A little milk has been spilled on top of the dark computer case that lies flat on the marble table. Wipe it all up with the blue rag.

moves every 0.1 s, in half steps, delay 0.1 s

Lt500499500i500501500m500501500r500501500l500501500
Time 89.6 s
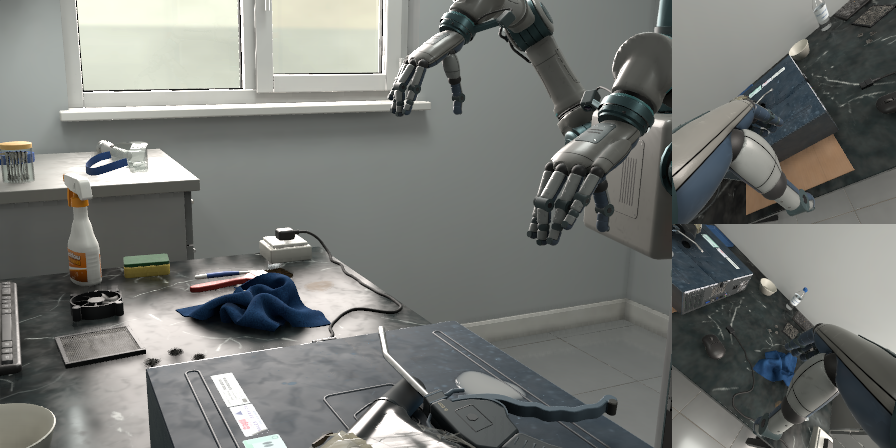C513 R543522566500600500413500451093t515490622i521603619m504605623r487605619l472601598e605483656 L573550468501600500587499548093t515510622i521397619m504395623r487394619l472398598e666548460

L493502508500502500500t500495500i500504501m500505500r500505500l500503502
L479504520499504502500r500505500
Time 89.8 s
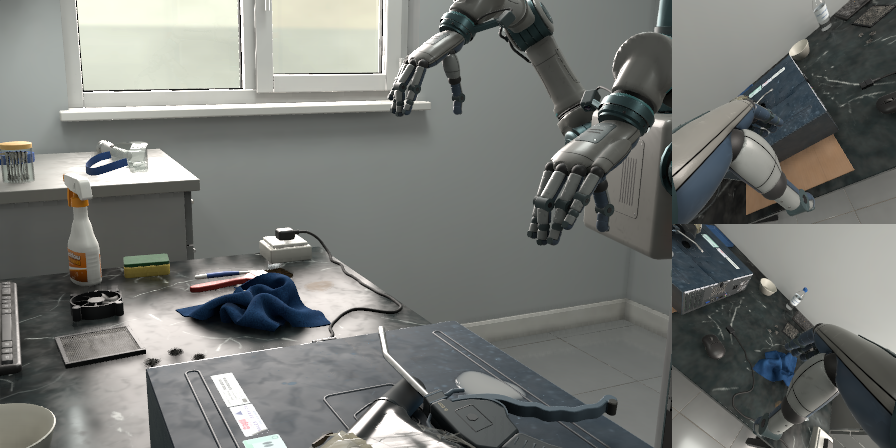C513 R543522566500600500413500451093t515490622i521603619m504605623r487605619l472601598e605483656 L573550468501600500588499548093t515509622i521397619m504396623r487395619l472399599e666548460

L462508538500508504500t500495500m500505500r500505500
L445510554500512507500t500496500m500505500r500505500l500502501
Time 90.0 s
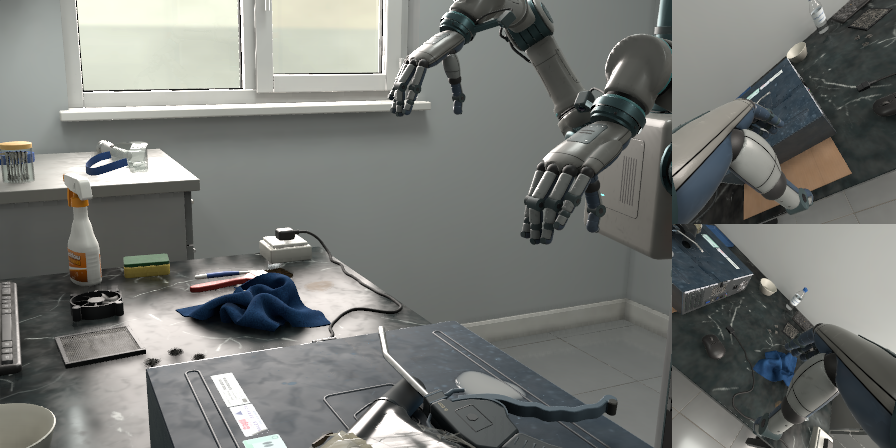C513 R543522566500600500413500451093t515490622i521603619m504605623r487605619l472601598e605483656 L570551471500600500588500547090t515505622i521400620m504400623r488399620l472401600e665547460

L434512565500516507500t500495500m500505500r500504500l500503502
L428512571499518509500t500499500i500497499m500501500
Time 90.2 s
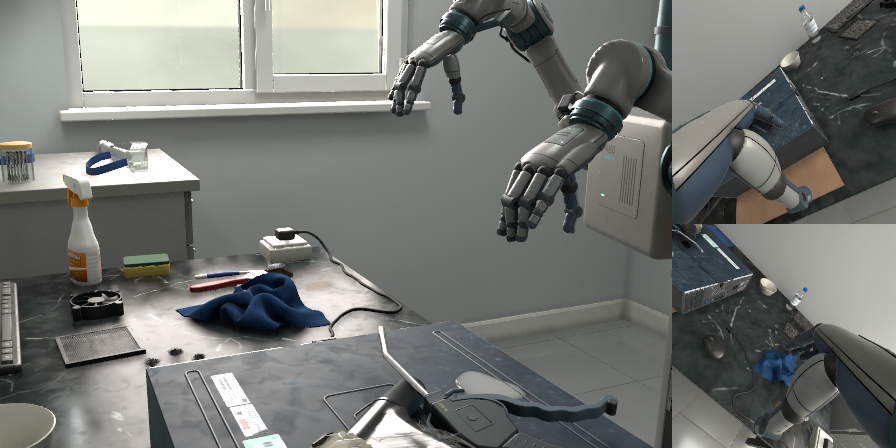C513 R543522566500600500413500451093t515490622i521603619m504605623r487605619l472601598e605483656 L564552477497600500591502542086t515503622i521400620m504403623r488403620l472402601e662544460

L425514572499518509500t500486500i500504501m500503500r500501500l500502501
L424514574499518509500t500499500i500501501m500501500
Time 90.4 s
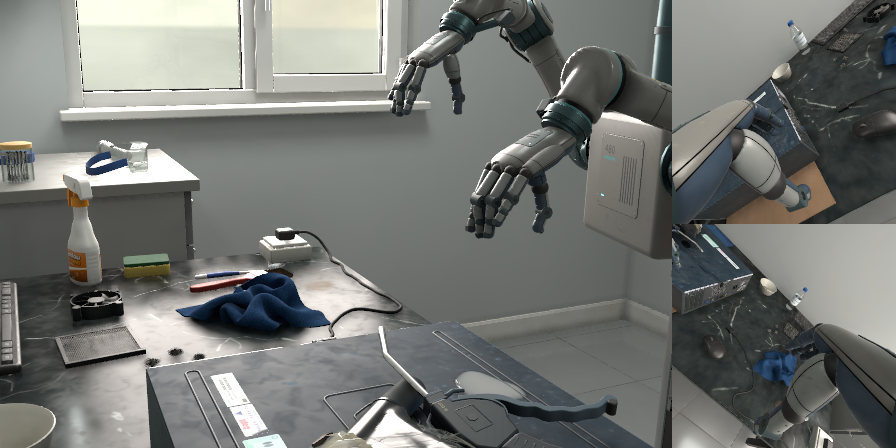C513 R543522566500600500413500451093t515490622i521603619m504605623r487605619l472601598e605483656 L558553483496600500593504538084t515501622i521400620m504404623r488404620l472404601e658538459

L427514573499516509500
L427514573501516510500t500498500i500507502m500502500
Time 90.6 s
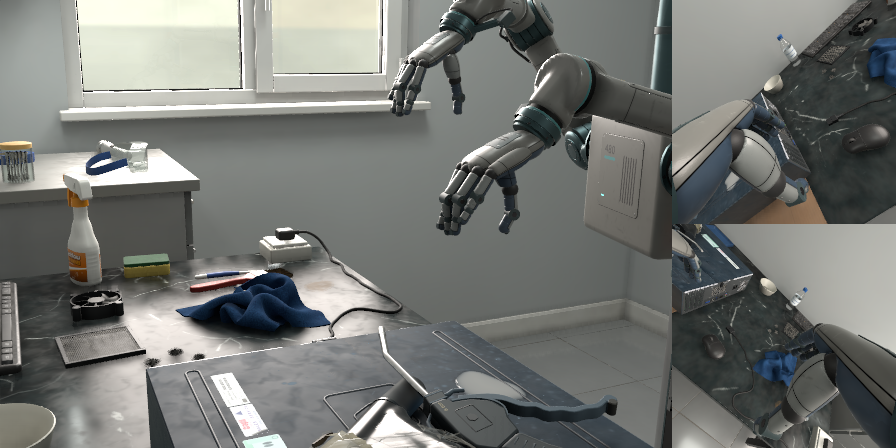C513 R543522566500600500413500451093t515490622i521603619m504605623r487605619l472601598e605483656 L547555493492600499595508530078t515496622i521401621m504405623r488404620l472405602e651532460

L424514574501518510500t501480499i499515503m500506500
L427514573501518510500t500497500i500501500m500501500
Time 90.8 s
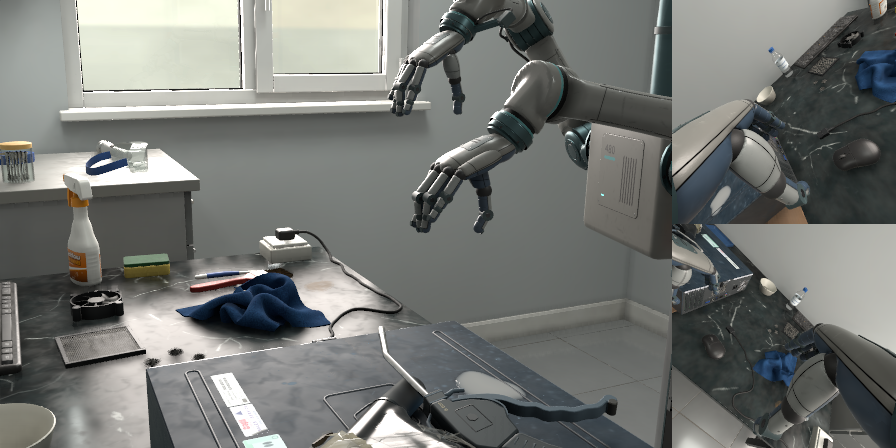C513 R543522566500600500413500451093t515490622i521603619m504605623r487605619l472601598e605483656 L539556501489599500597510524074t515495622i521406622m504406623r488404620l472405602e644527462

L427514573501516510500t500509500i500497499m500497500e431476527
L427514573501516510500m500496500
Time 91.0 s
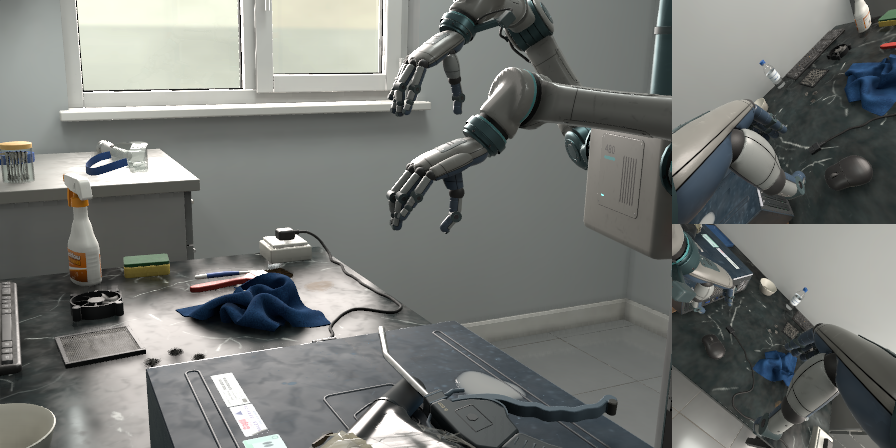C513 R543522566500600500413500451093t515490622i521603619m504605623r487605619l472601598e605483656 L533557507487599500597513519061t516486622i521411623m504409623r488404620l472405602e637523464

L423514575501518510500
L425514572500518512500i500499500
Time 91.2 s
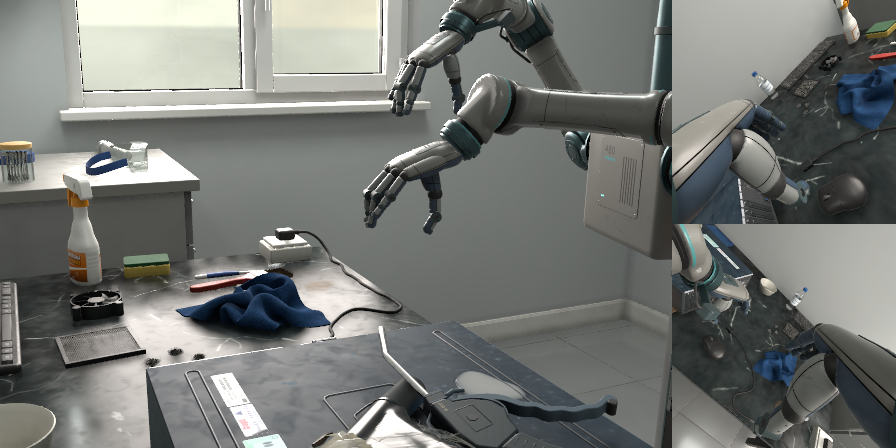C513 R543522566500600500413500451093t515490622i521603619m504605623r487605619l472601598e605483656 L523559516484599501598516512078t515498622i521406621m504405623r488404620l472405602e629521468

L425516572500518512500
L425518572500520512500e431506543
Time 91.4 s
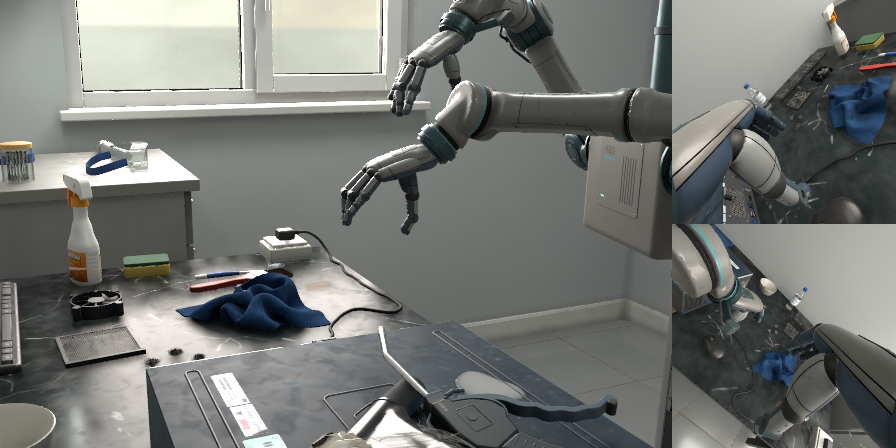C513 R543522566500600500413500451093t515490622i521603619m504605623r487605619l472601598e605483656 L514561524480598502598520505080t515500622i521405622m504405623r488404620l472405602e622519472

L426520570500522512500e436516541
L426526570500520512500e439518545
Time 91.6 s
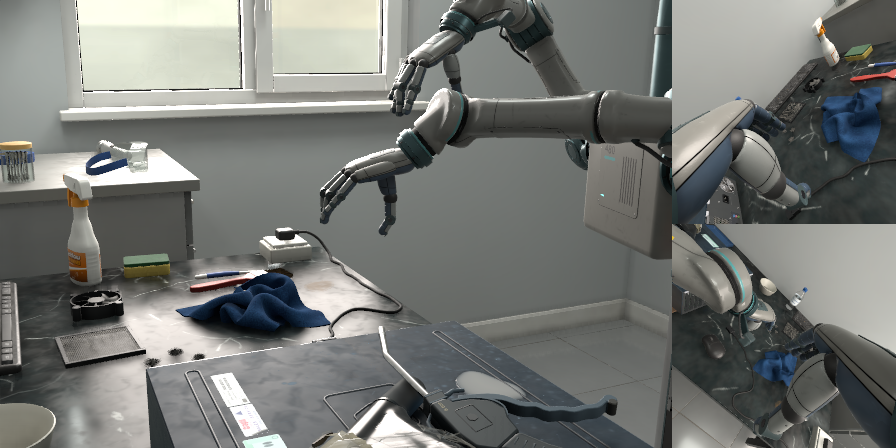C513 R543521566500600500413500451093t515490622i521603619m504605623r487605619l472601598e605483656 L508562530478597503597522499080t515500622i521405622m504405623r488404620l472405602e614519477

L426530570500516512500e436520553
L427532569499512509500e437524560
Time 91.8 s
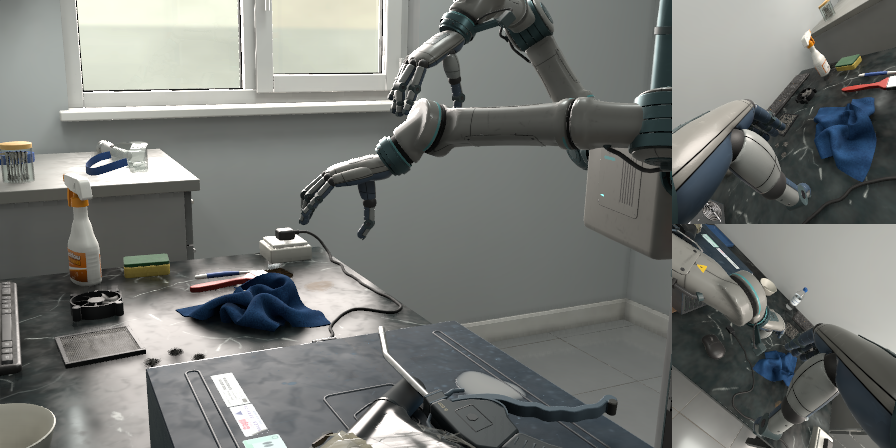C513 R543522566500600500413500451093t515490622i521603619m504605623r487605619l472601598e605483656 L498566540474596505596527490080t515500622i521405622m504405623r488404620l472405602e607521482

L428536567500510507500
L431540566500510507500
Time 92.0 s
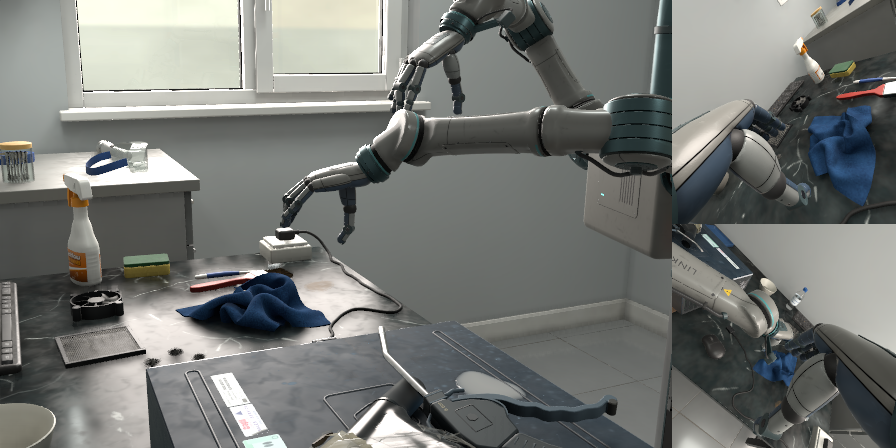C513 R543522566500600500413500451093t515490622i521603619m504605623r487605619l472601598e605483656 L492569545472596505595528486080t515500622i521405622m504405623r488404620l472405602e600523489

L434542561500510507500
L436544557500510507500
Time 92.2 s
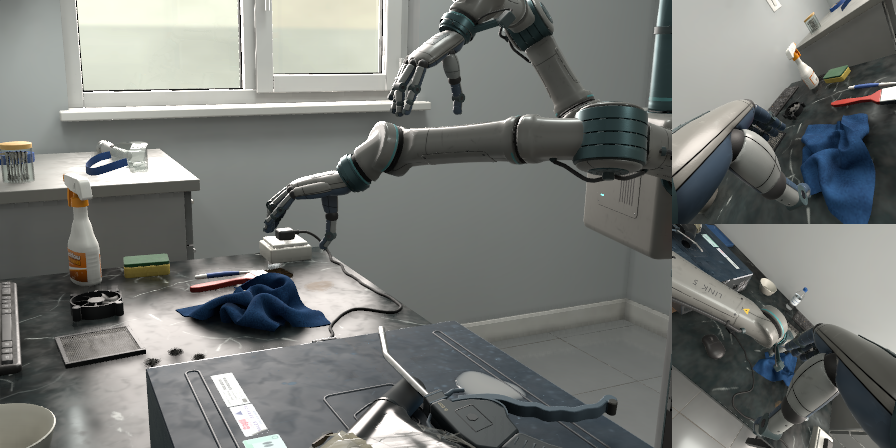C513 R543522566500600500413500451093t515490622i521603619m504605623r487605619l472601598e605483656 L484573553471595507594530483080t515500622i521405622m504405623r488404620l472405602e594526497

L447538547500510507500
L461530535
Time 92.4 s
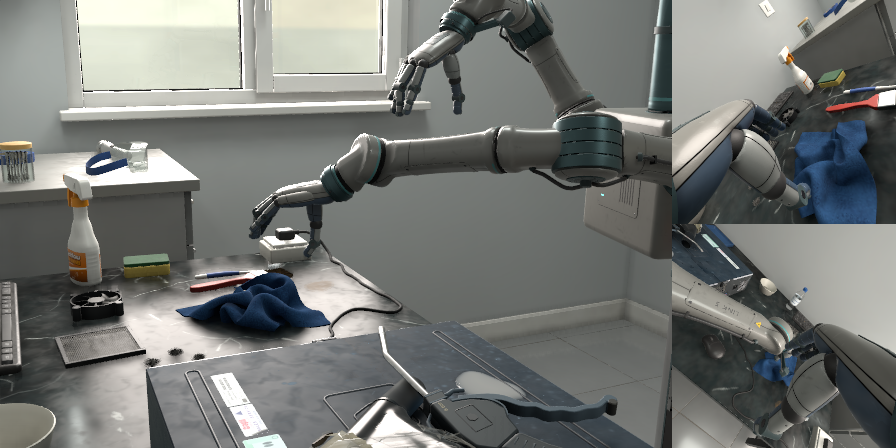C513 R543522566500600500413500451093t515490622i521603619m504605623r487605619l472601598e605483656 L476579560469595508592532478080t515500622i521405622m504405623r488404620l472405602e589530505

L477516519501504503500
L491504507501502503500
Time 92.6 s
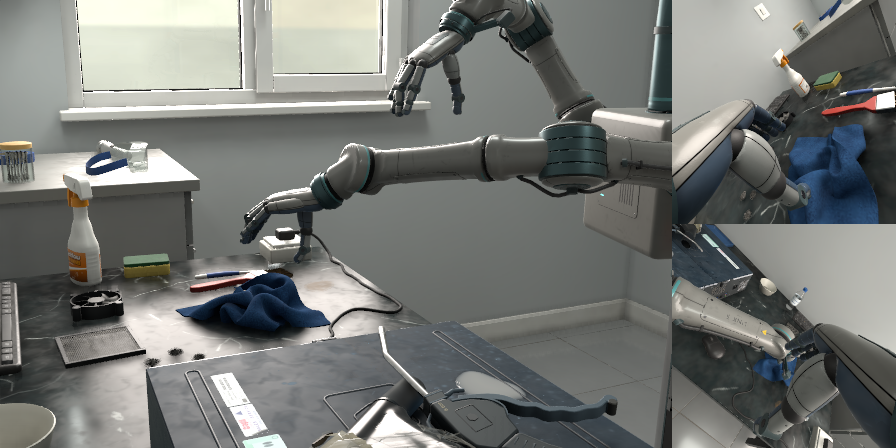C513 R543522566500600500413500451093t515490622i521603619m504605623r487605619l472601598e605483656 L473582564468594509591533476080t515500622i521405622m504405623r488404620l472405602e586534511

hold
hold
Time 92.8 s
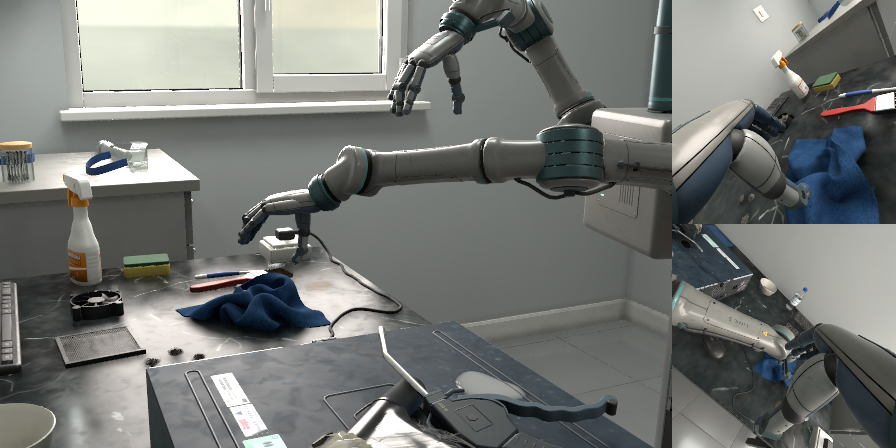C513 R543522566500600500413500451093t515490622i521603619m504605623r487605619l472601598e605483656 L472582564467594509591534475080t515500622i521405622m504405623r488404620l472405602e585535512

L498502499
L497516501
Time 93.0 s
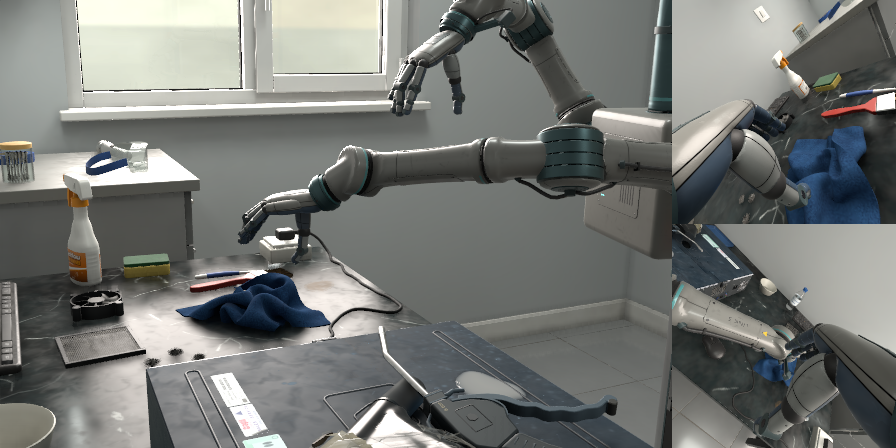C513 R543522566500600500413500451093t515490622i521603619m504605623r487605619l472601598e605483656 L472582564467594509591534475080t515500622i521405622m504405623r488404620l472405602e586535512

L497532501e495522504
L496550500
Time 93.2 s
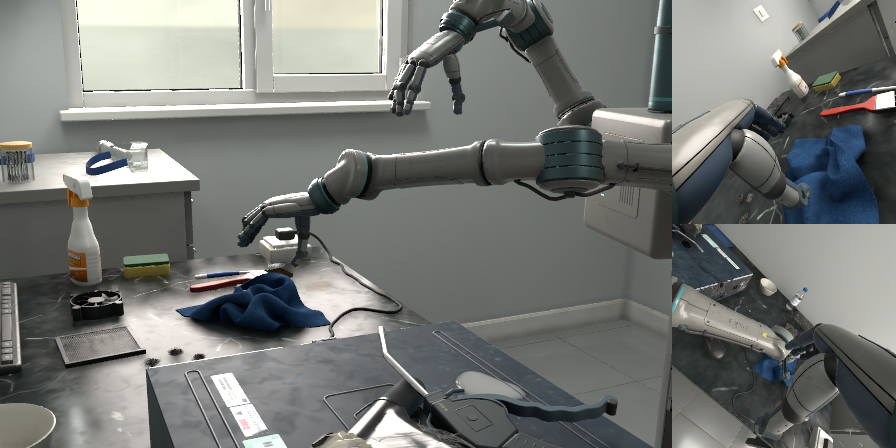C513 R543522566500600500413500451093t515490622i521603619m504605623r487605619l472601598e605483656 L472584564467594509591534475080t515500622i521405622m504405623r488404620l472405602e585535512

L493566500
L492572502
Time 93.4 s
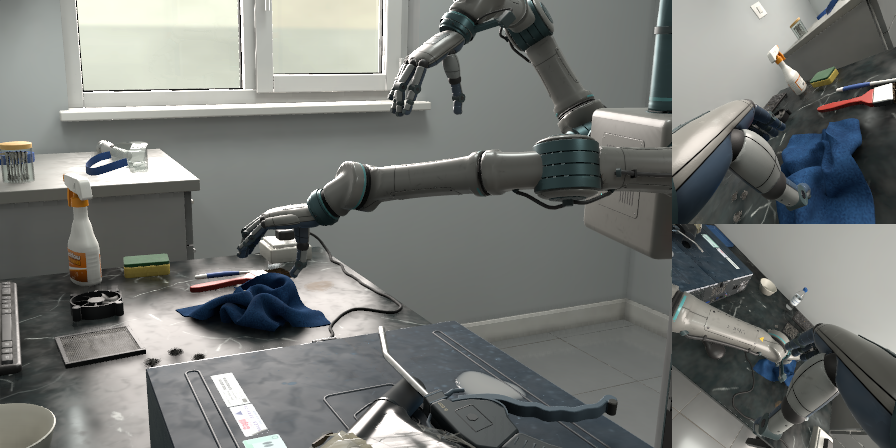C513 R543522566500600500413500451093t515490622i521603619m504605623r487605619l472601598e605483656 L471590564467594509591534475080t515500622i521405622m504405623r488404620l472405602e585539513

L494570503
L495556501
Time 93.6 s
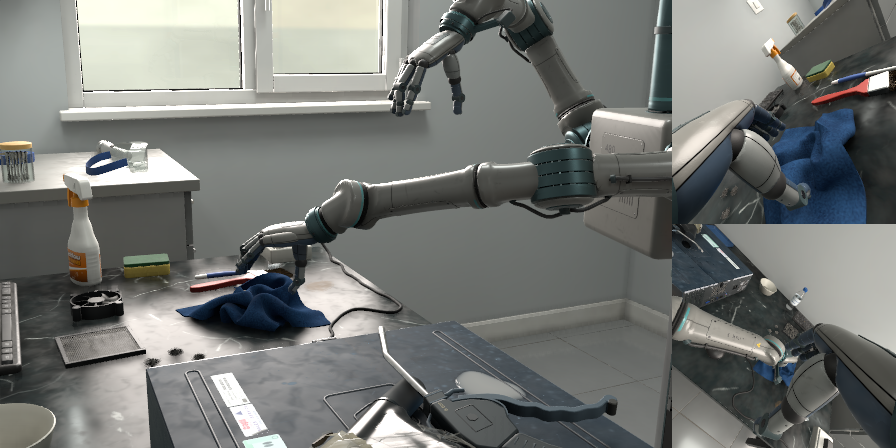C513 R543522566500600500413500451093t515490622i521603619m504605623r487605619l472601598e605483656 L470596564467594509591534475080t515500622i521405622m504405623r488404620l472405602e584542515

L495540501
L498522499
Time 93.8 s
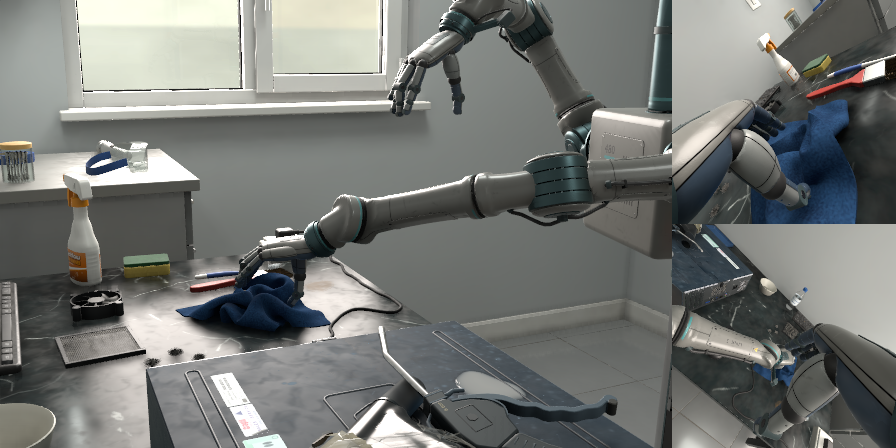C513 R543522566500600500413500451093t515490622i521603619m504605623r487605619l472601598e605483656 L470603565467594509591534475080t515500622i521405622m504405623r488404620l472405602e584546518

hold
hold
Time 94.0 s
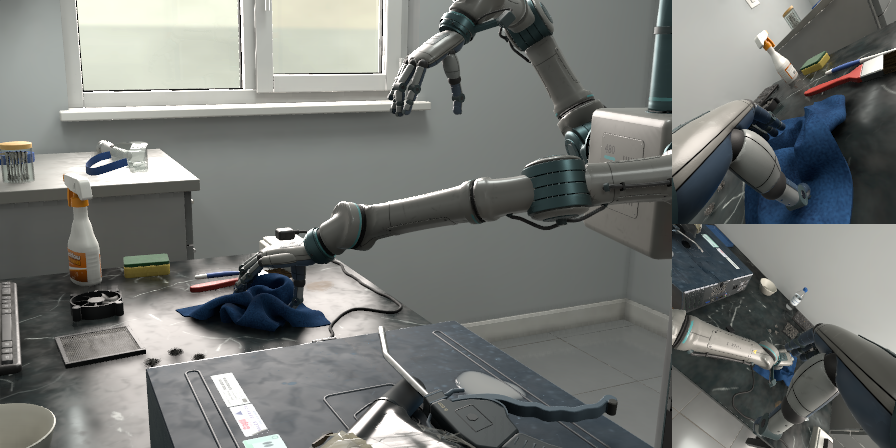C513 R543522566500600500413500451093t515490622i521603619m504605623r487605619l472601598e605483656 L470605565467594509591534475080t515500622i521405622m504405623r488404620l472405602e584547519

hold
L498502499t500497500i500502501m500503500r500503500l500503501
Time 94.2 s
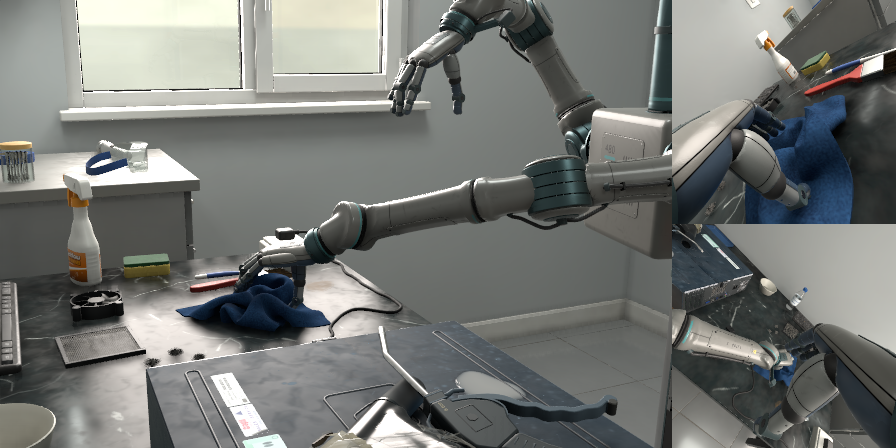C513 R543522566500600500413500451093t515490622i521603619m504605623r487605619l472601598e605483656 L470605565467594509591534475080t515500622i521405622m504405623r488404620l472405602e584547519

L498504499t500489500i500510502m500512500r500511500l500510504
L499506502t500489500i500511501m500512500r500511500l500508503
